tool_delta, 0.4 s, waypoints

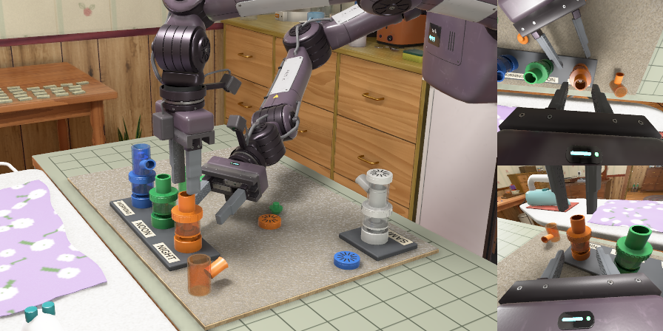R -70 448 988, -49 30 -82, -86 0 51, 58. L -96 377 946, 0 100 1, 52 0 -85, 42. Base. Camera 1371, 0 35 94, 100 -1 0

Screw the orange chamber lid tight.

R503500542 L501501534 B500500500
